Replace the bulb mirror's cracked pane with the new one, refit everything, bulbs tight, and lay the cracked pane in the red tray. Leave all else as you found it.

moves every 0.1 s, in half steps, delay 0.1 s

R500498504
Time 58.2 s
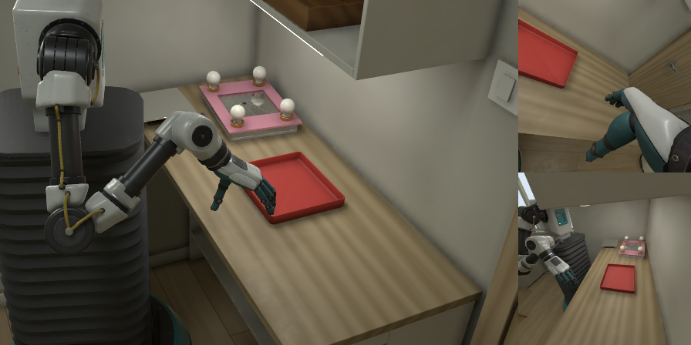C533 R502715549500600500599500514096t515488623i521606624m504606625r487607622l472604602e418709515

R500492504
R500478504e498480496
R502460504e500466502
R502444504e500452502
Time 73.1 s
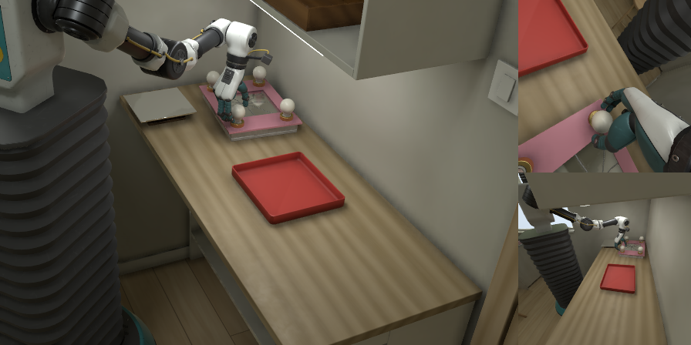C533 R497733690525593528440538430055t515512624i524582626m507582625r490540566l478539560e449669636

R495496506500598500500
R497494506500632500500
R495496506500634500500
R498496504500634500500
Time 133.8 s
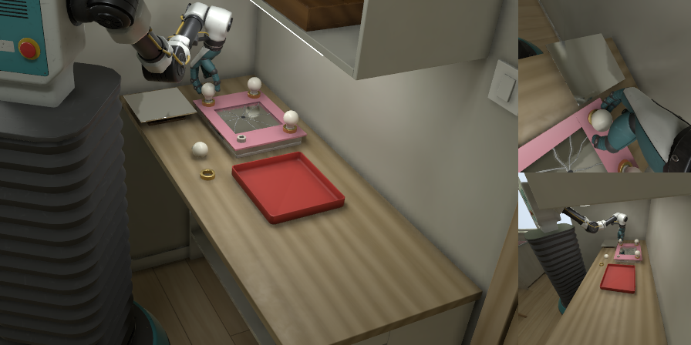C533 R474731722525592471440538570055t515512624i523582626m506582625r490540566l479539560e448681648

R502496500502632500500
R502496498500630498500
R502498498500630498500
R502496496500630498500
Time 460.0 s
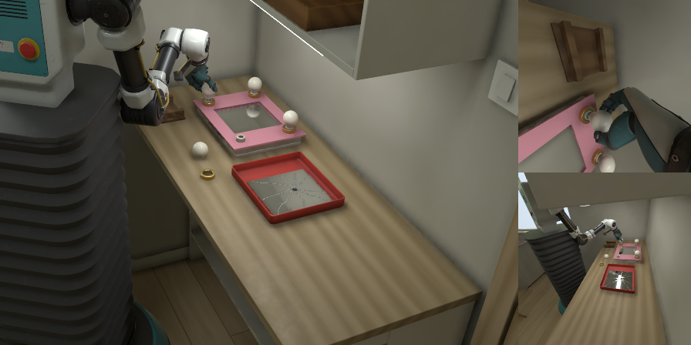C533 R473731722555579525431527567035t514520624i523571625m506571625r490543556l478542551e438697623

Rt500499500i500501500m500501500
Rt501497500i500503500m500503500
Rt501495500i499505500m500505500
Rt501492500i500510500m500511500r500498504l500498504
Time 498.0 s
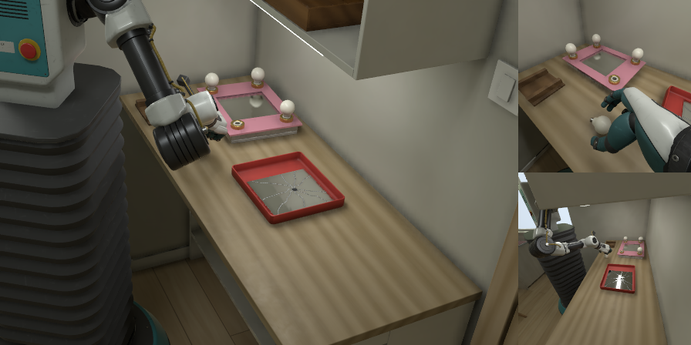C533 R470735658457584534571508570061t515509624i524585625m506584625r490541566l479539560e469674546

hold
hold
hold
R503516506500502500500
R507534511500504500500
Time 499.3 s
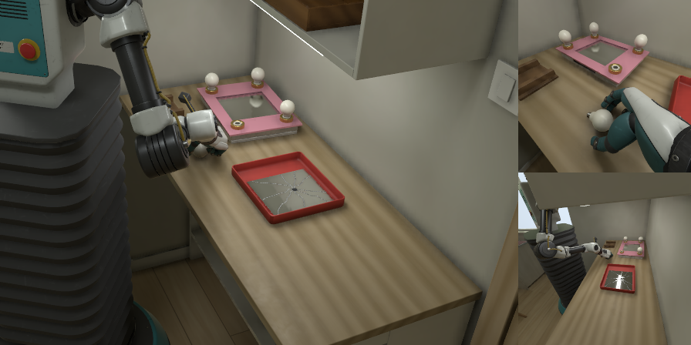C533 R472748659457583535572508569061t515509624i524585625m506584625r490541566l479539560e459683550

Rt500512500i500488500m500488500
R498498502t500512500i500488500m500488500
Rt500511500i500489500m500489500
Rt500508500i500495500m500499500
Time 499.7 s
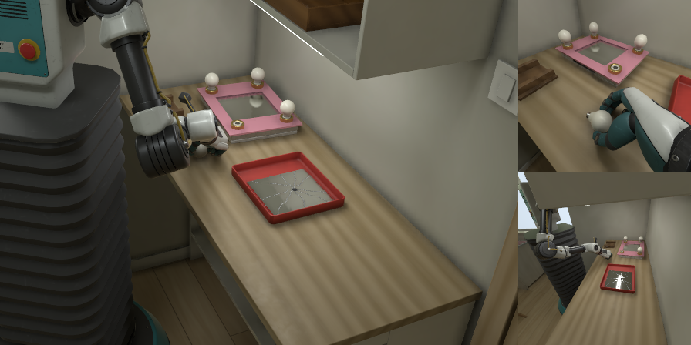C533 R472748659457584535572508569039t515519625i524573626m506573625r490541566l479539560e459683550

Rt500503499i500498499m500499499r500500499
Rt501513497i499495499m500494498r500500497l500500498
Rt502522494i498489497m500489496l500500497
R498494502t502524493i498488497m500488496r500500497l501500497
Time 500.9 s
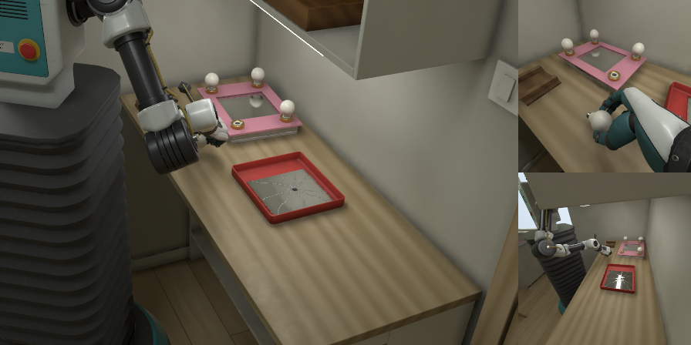C533 R471741659457584535572508569036t516520624i523571625m505571625r490541558l479540552e464679548

R500498502i499487497m501489497r500501498l500501499
R502498502
hold
R500498504
hold
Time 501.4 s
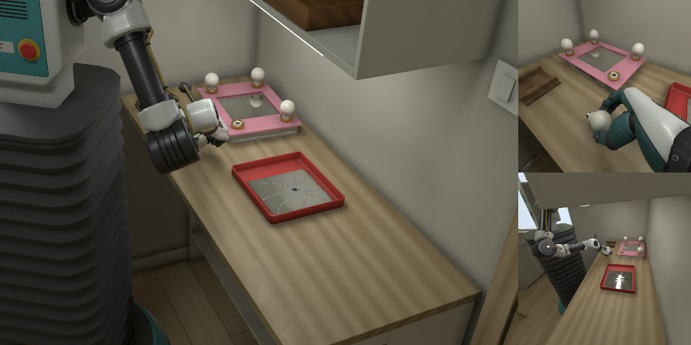C533 R472741659457584535572508569036t516520624i524571625m506571625r490542556l478541552e465678548

hold
hold
R512488521485476489500
R525476538472452475500
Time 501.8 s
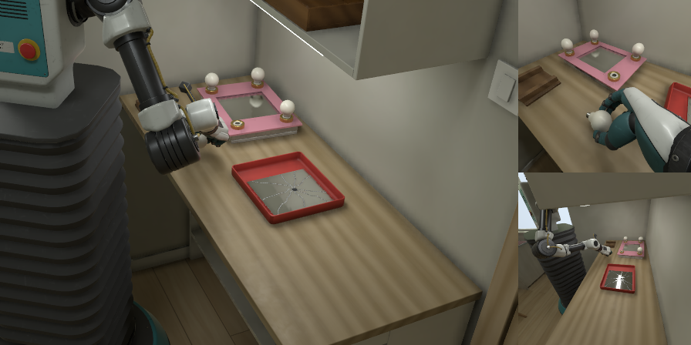C533 R472741660458585531570509571036t515520624i524571625m506571625r490542556l478541552e466678550

R533466553465434467500
R532468551467432465500
R528466549471432461500
R526468545476432458500
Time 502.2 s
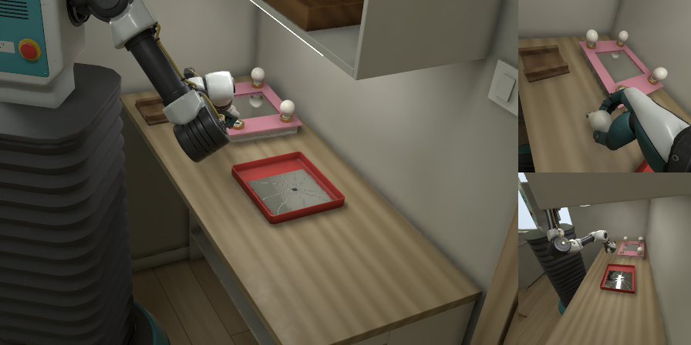C533 R480735668474596496535513593036t515520624i524571625m506571625r490542556l478541552e479680567

R524470542480434456500
R524472542484434454500
R524472542490432453500
R525472538494432451500
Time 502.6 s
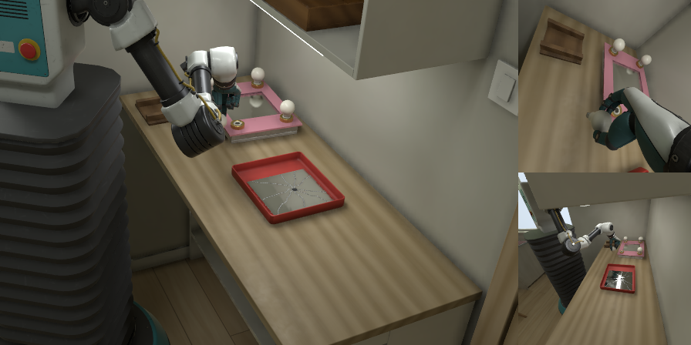C533 R486730676509598482497519598036t516520624i524571625m506571625r490542556l478541552e473689583

R527472537498432452500
R527474535503432450500
R527476535508434453500
R525480530514438457500
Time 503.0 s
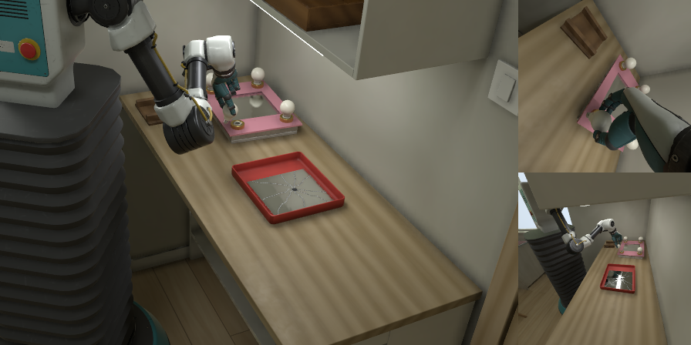C533 R493725683545589496461524589036t516520624i524571625m506571625r490542556l478541552e469692590

R520498522513450467500
R513516513510464477500
R505518507505482488500
hold
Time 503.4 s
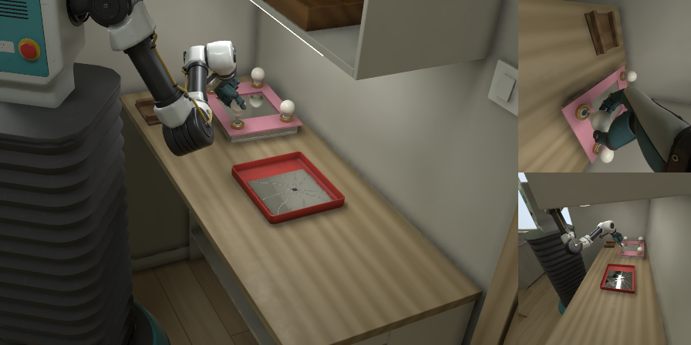C533 R497726687558580515444527578036t516520624i524571625m506571625r490542556l478541552e469692587

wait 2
R498498502
hold
R498504502
R496512502
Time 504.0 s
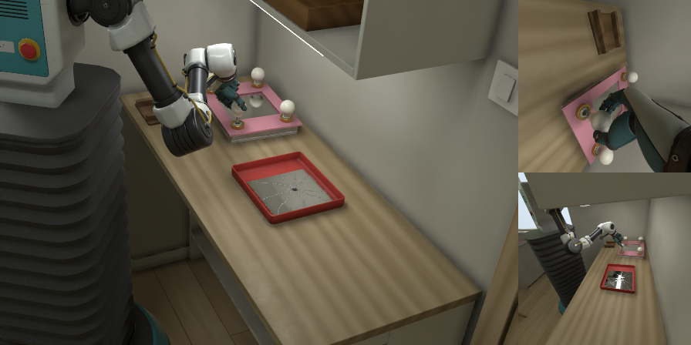C533 R497727688559580515444526578036t516520624i524571625m506571625r490542556l478541552e468692587

R496514502
R498512502
R500510500
R498512500500498500500
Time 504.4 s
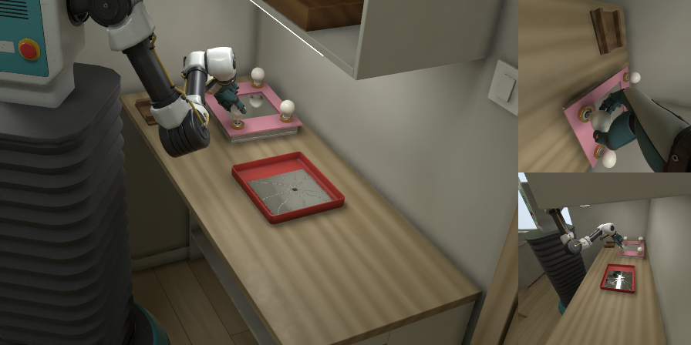C533 R497730688559580515444526578036t516520624i524571625m506571625r490542556l478541552e467693587

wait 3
Rt502519496i498490498m500491497r499501500l500500499
Rt501507499i499497499m500497499r500501500l500500499
Rt500499500i500501500m500501500r500499500l500500501
Rt500497500i500503500m500503500r500499500l500500501
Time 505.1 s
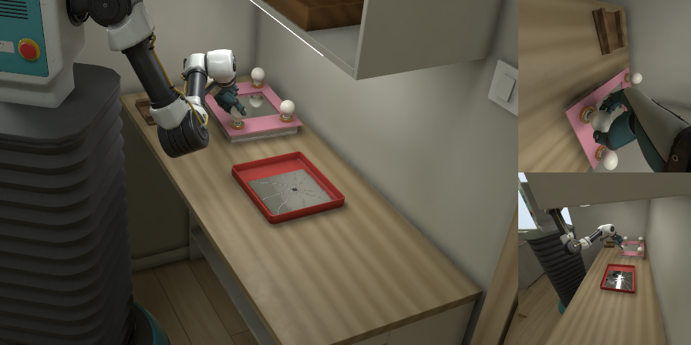C533 R496731688558580516443526578038t515519624i524572625m506572625r490542556l478541551e466693587

Rt500495500i500505500m500505500
Rt500492500i500510500m500510500r500499502l501499503
Rt500494500i500507500m500508500r500499506l500499503
Rt500497500m500504500
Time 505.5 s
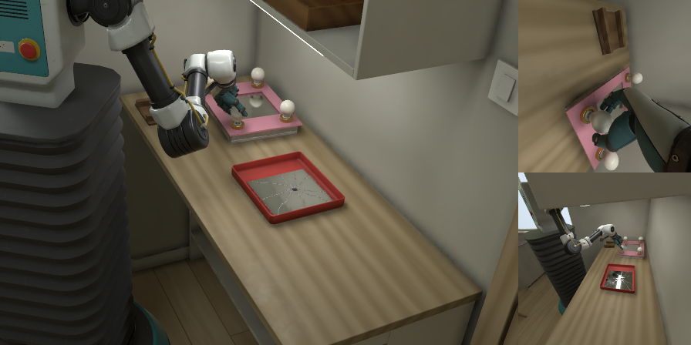C533 R497731688558580516443526578054t515512624i524581625m506581625r490541559l478540554e466693587

Rl501498503
Rt500501500r500500502l501498503
R500498502498502504500r500500502l501499503
R504496502476508522500r500500502
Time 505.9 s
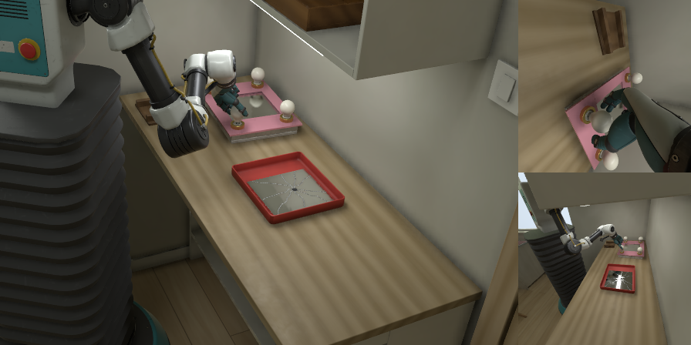C533 R496731688558580515443526578054t515512624i524581625m506582625r490540563l479538557e466693587

R510492505452512540500r500500502l500500502
R511490511439516553500r500500502
R509492513439516553500t500506500i500494500m500494500l500500501
R503492510459512536500t500512500i500488500m500488500
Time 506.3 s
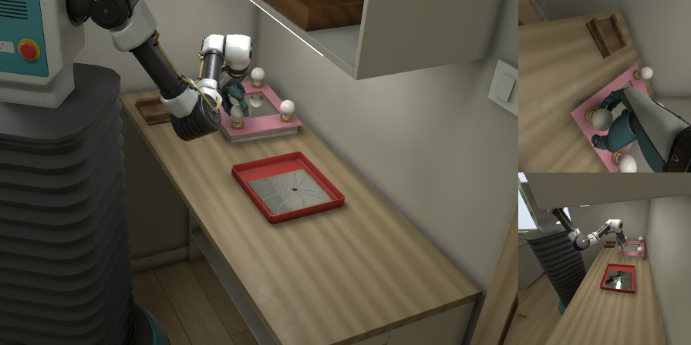C533 R498732688531593480441536572052t515513624i524580625m506580625r490540566l479538559e473688608

R498492504480506516500t500512500i500488500m500488500
Rt500502500i499499500m500499500
R498496496500510500500t501508498i499497499m500499499r500500498l500501499
R500496496500550498500t502518496i498493498m500494497r500500497l501501497
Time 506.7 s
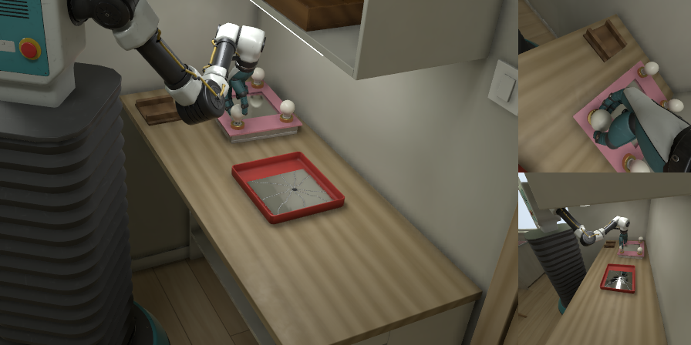C533 R497731688523593471441537572039t515521624i524574626m506574626r490541566l478539559e474687614

R502498500500594498500t502519496i499490498m500491497
R504498500500624498500t502512497i499492498m500493497r500500497l501501497
R504496500502630500500t503514496i499491498m500492497r500500497
R504496498502630498500t503517496i499490498m499491497l500500498
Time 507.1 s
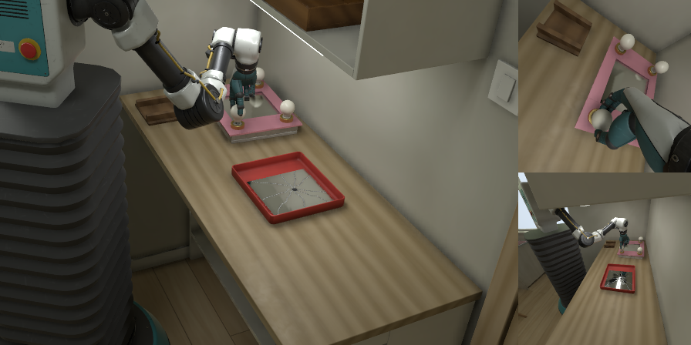C533 R497731688499593462501538593036t514523624i524574625m506573625r490541562l479540555e473689610

R504496498500632498500t503518495r500500497l500500498
R502496498500630498500t502519495i498489498m499490497l500500498
R502496496500630500500t503523494i498485497m500487496r500501497l500501498
R500496496502630498500l500501498
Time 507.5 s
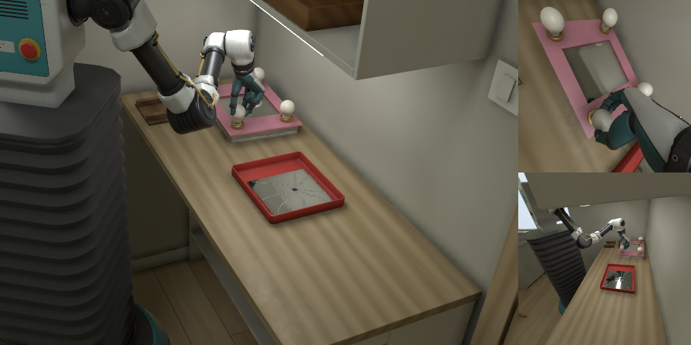C533 R497731688470593476572538558035t514523624i524573625m506573625r490541559l479540553e468692609

R500496496500628498500
R499496494500630498500m500488497r499501498l500501499
R499496494500624500500t503518496i499490498m500491498r500501499
R496496498500580500500t501506499i500497499m500497499r500501500
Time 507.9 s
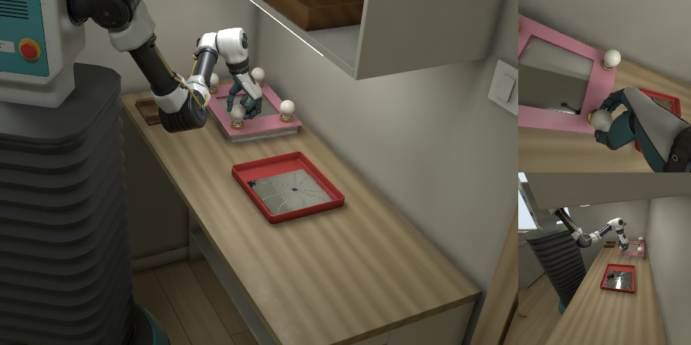C533 R497731688463593507591538484035t514522624i524573625m506572625r490542557l478542551e462693614

R498496500t500499500i500501500m500501500r500499501l500499501
Rt500497500i500503500m500503500r500499501
Rt501495500i499505500m500505500
Rt502491500i499509500m500509500r500500502l501499503
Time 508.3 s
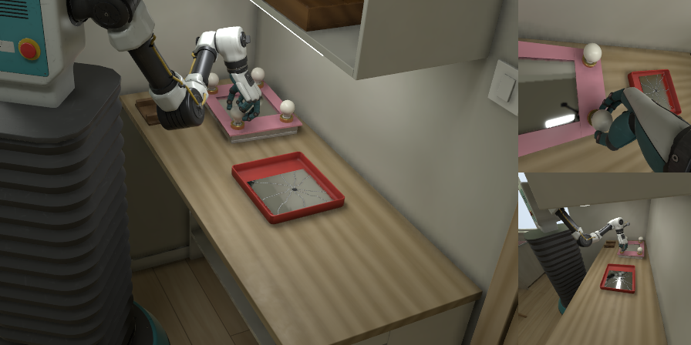C533 R497731688464593512588538471041t513519624i524576625m506576625r490541558l478541552e462693615

Ri499506500m500507500r500501504l501499504
Rt501495500i500503500m500503500r500499505l500499503
Rr500499503
Rr500500502l500500502
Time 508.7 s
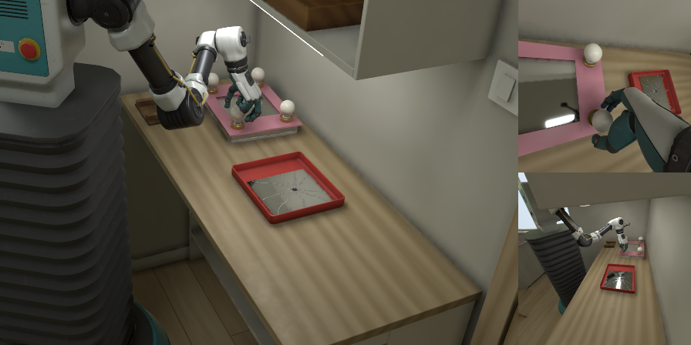C533 R497731688464593512588538471054t515512624i524582625m506582625r490540562l478539556e462693616

R496496496r500500502
hold
Rr500500502l500500502
Rr500500502
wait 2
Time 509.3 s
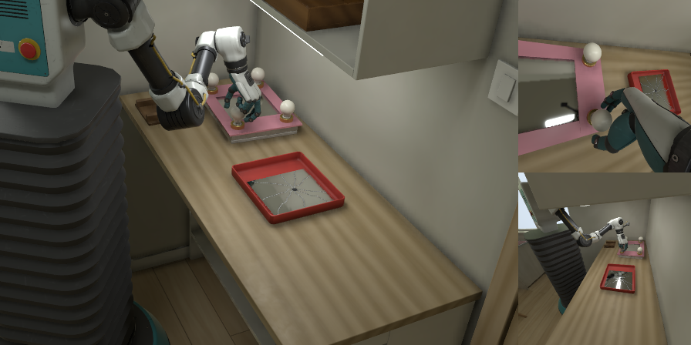C533 R497731687464593512588538471055t515512624i524582625m506582625r490540566l478540559e462693615

R498496502500454500500
R500496504500406500500
R499496506500376500500
R498498504500374500500
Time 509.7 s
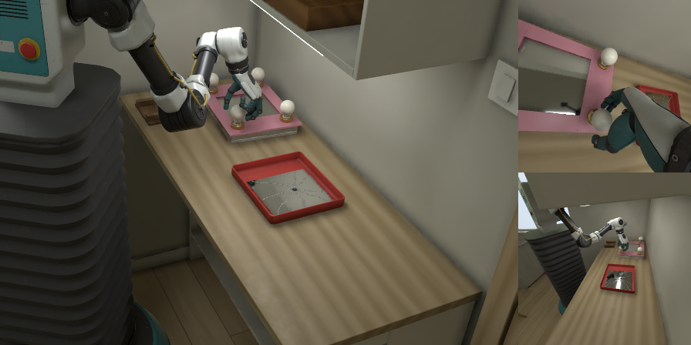C533 R497731687463592493591538516055t515512624i524582625m506582625r490540566l478540559e465693612

R495496506500372500500
R494498503500374500500
R494496503502374500500
R492496501502372500500
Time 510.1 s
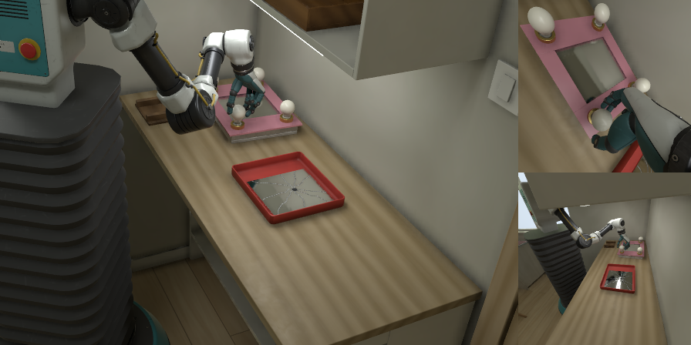C533 R497731687480592467549538578055t515512624i524582625m506582625r490540566l478540559e470691609

R492496501502370500500
R492496501500372500500
R492496499500374500500
R492498497500372500500
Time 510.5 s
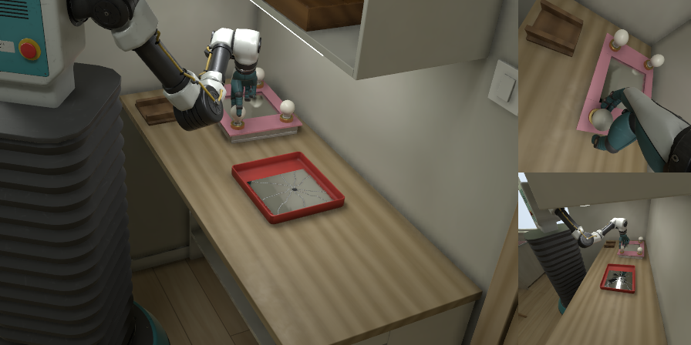C533 R497731687511592464472538588055t515512624i524582625m506582625r490540566l478540559e473688611

R494496495500374500500
R495498493500372500500
R495496493500372500500
R495498493500378502500t500507500i500494500m500494500
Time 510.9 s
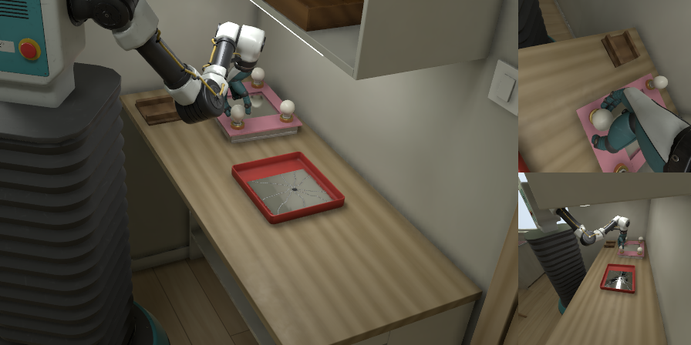C533 R497731687535592485416538538055t515512624i524582625m506582625r490540566l478540559e473687617

R496496496500420502500t500513500i500488500m500488500
Ri500488500m500488500
Rt500501500i500499500m500499500
R500496500500510498500t501507499i499498499m500498498r500500499l501500499
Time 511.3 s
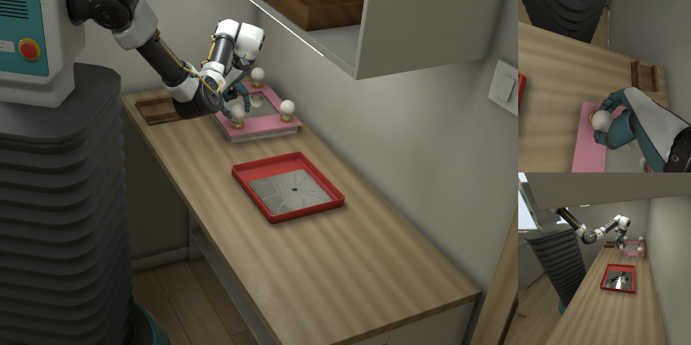C533 R497731687537593498407537506038t515520624i524573626m506574626r490540566l478540559e471687619

R502498502500550498500t501517496i499493498m500493497r500500497l501500497
R502498504500592498500t502523494i499489497m500489496
R502496504500620500500t502520495r500500497
R502496504502628500500t502522494i498486497m500485496r500500497l500500498
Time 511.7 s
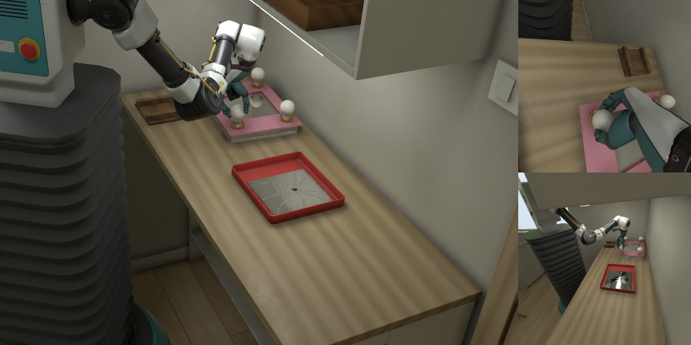C533 R497731687532593479422538550035t515524624i524573625m506575625r491540563l479540556e473687616

R504496502502628500500l500501498
R504496502502628498500r499500497l501501498
R506496501500628498500r499500497l500501498
R506496499500628498500
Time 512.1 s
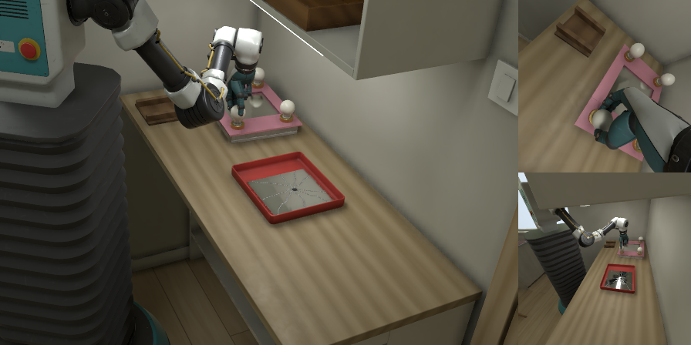C533 R497731688506593463486538592035t515523624i524573625m507574625r490540560l479541554e473688610

R506496497500628498500m499486496r500501497l500500498
R507496495500628498500
R505496492500628498500l500501498
R503496492500628498500
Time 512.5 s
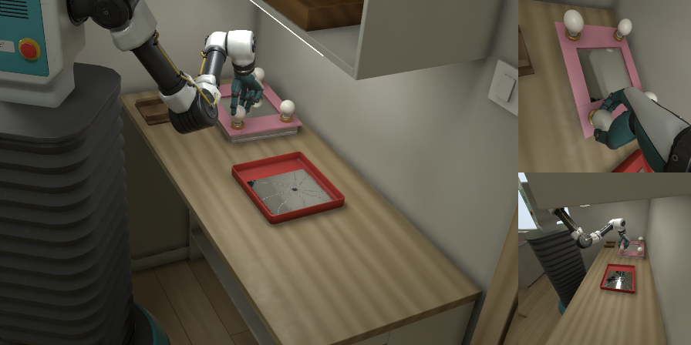C533 R497731688476593471559538571035t516523624i524573625m506574625r490541557l478541552e469691609

R503496490500630498500r500501499
R501496490500628498500
R499496490500628500500
R497496490498620500500t500517496i499490498m500490497r500501500
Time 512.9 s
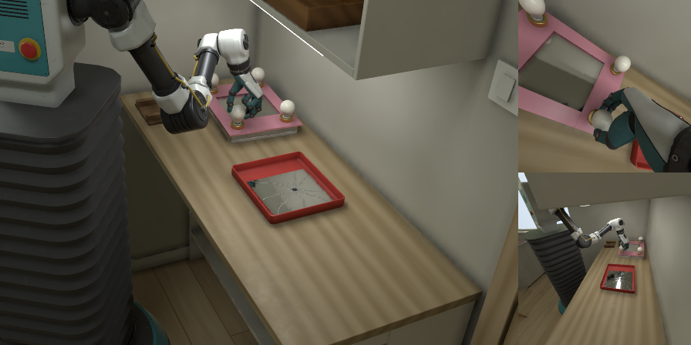C533 R497731688462593500593538502035t516523624i524573625m506573625r490542556l478542551e463693612

R497496492498578500500t500506499i500497499m500497499r499500500
Rt500499500i500501500m500501500r500499500
Rt500497500i500503500m500503500r500499500
Rt500495500i499505500m500505500
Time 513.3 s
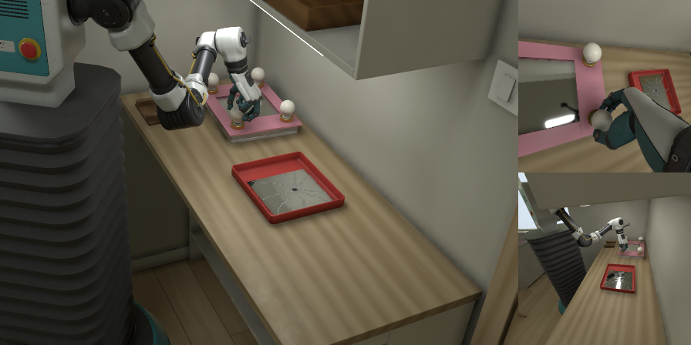C533 R497731688464593512588538470039t517521624i524575625m506575625r490541556l478542551e462693615

Rt499490500i499509500m500508500r500499502l500498504
Ri499506500m500505500r500499506l500499503
Rt499495500i500503500r500499505l501498506
Rl501500503
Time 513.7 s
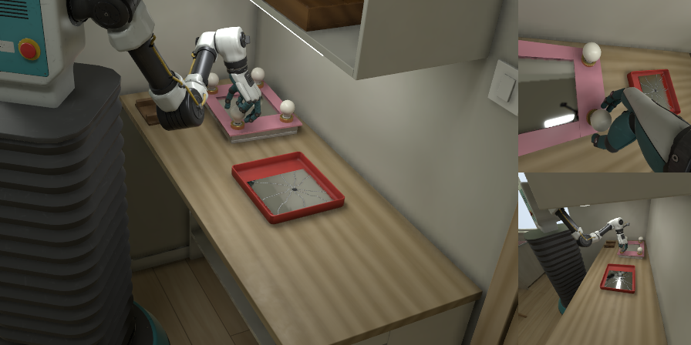C533 R497731687464593512588538471055t516512624i523582625m506582625r490540561l478540554e462693615

Rr500500502l500500503
R498496502r500500502l500500502
Rr500500502
Rr500500502
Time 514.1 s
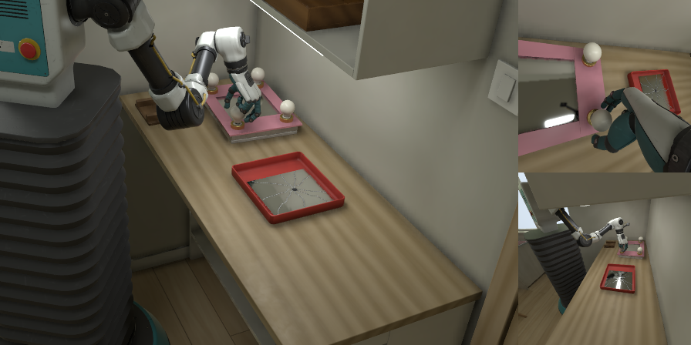C533 R497731688464593512588538471055t515512624i524582625m506582625r490540563l478540558e462693615

Rr500500502l500500501
Rr500500502
hold
R498498500500476500500
R498498502500430500500l501499501
R500498504500392500500
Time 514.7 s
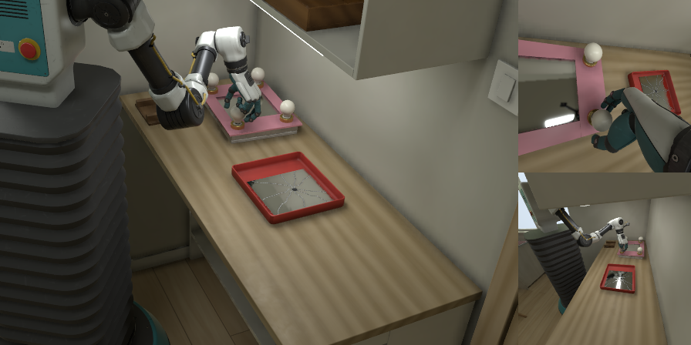C533 R497732688463593508590538480055t515512624i524582625m506582625r490540566l478540559e462693614

R498496504500376500500
R495496506500372500500
R493496505500372500500
R494498503500370500500
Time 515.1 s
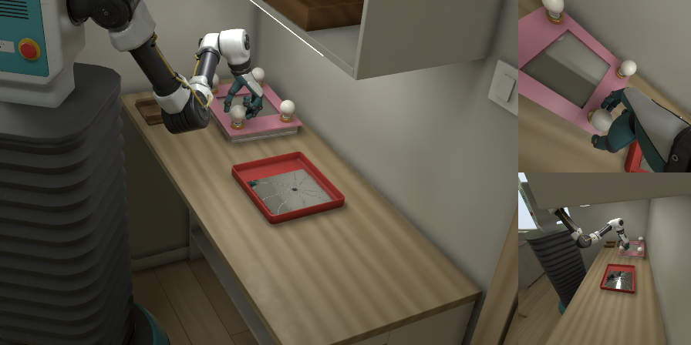C533 R497731688469593478577538552055t515512624i524582625m506582625r490540566l479539560e467692610

R494496501502372500500
R492496501502372500500
R492496501500372500500
R492496499500372500500
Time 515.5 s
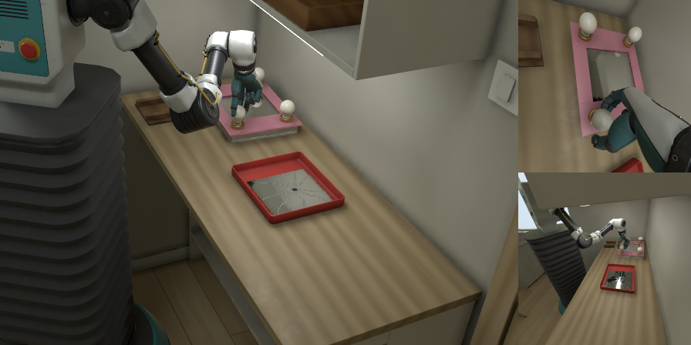C533 R497731688496593463512538592055t515512624i524582625m506582625r490540566l479539560e472689609

R492498497500372500500
R492498495500374500500
R494498495500372500500
R494496495500372500500
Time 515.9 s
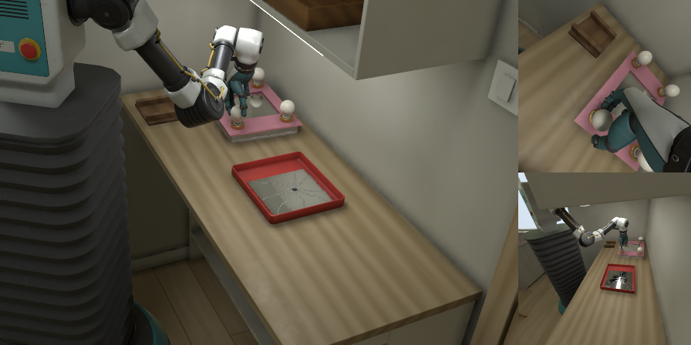C533 R497732687526592472439538569055t515512624i524582625m506582625r490540566l479539560e473687614

R497496494500372502500
R496496496500398502500t500512500i500488500m500488500
R498496498500446500500
Rt500512500i500488500m500488500
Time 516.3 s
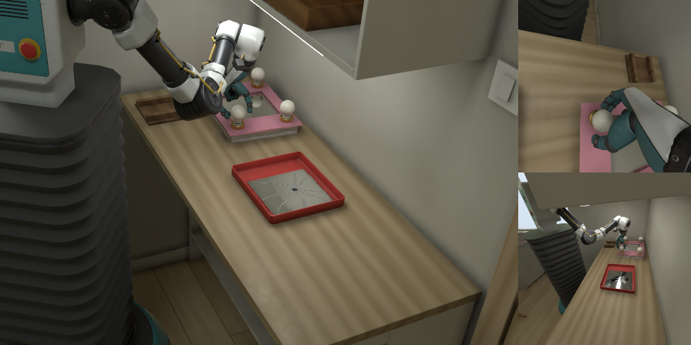C533 R497731688537593497408537509044t515517624i524576625m506576626r490540566l479539560e471687619

Rt500500499i500501500m500501499
R500496500500528500500t500509498i499497499m500497498r500501498l500501498
R502496502500572500500t501519495i498492498m500492496r500500497l501500497
R502496504500610500500t502521494i498489497m500489496
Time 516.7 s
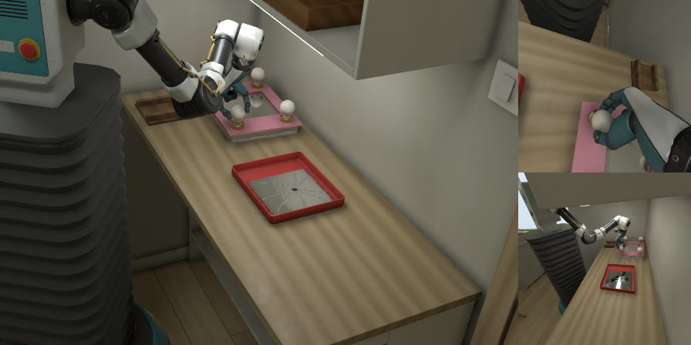C533 R497732688537593494409538516037t515522624i524574625m506574625r490540565l479539559e472687618

R502496504500624498500t503523494i498486497m499486496r500500497l501500497
R504496502500626498500i499485497r500500497
R504496502502630498500m500486496l500500498
R504496500502628500500r500500497l500500498
